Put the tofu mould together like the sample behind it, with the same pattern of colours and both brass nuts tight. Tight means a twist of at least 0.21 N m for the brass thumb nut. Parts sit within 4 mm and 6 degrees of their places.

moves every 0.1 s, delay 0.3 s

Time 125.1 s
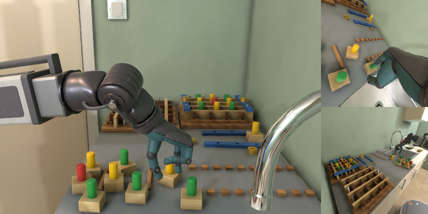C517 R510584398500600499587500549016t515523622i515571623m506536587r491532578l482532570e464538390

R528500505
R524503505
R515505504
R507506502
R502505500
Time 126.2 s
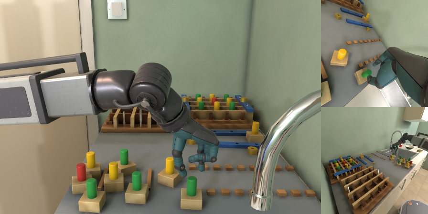C517 R523584401500600499587500549016t515523622i515571623m506536587r491532578l482532570e477538392

R501515500
R501512500
R501508500
hold
hold
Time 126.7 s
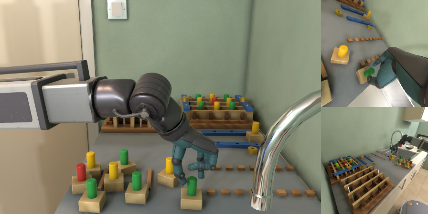C517 R523590401500600499587500549016t515523622i515571623m506536587r491532578l482532570e477543392

hold
Rt500504500i500493499
Rt500508500i500491499
Rt500510500i500491499
Rt500511500i501492499
Rt500503499i500499500l501500500
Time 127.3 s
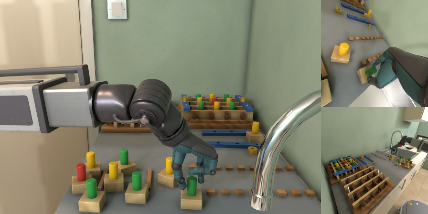C517 R523592401500600499587500549016t515523622i515571623m506536587r491532578l482532570e477544392

Rt501508496i501493498m501499496r500499496l501499497
Rt502513494i502487497m501498496l502499496
Rm500498496r500499496l502499496
Ri502487497m500498496r500499496l502500496
Ri502486497m500498496r500499496l501499496
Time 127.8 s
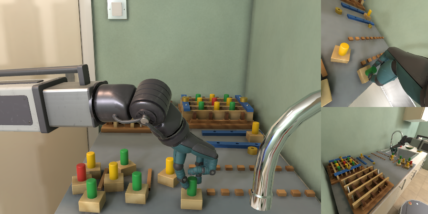C517 R523592401500600499587500549005t515530623i515564622m506536587r491532578l482532570e477544392

R501498500m500499496r500499496l501499496
R500494500t501513496m500499496r500499496l501499496
R500484501i502489497m500499496r500499496
R501472502m500499496r500499496l500500498
R500463510500499500500t502515495m500499496r500499496
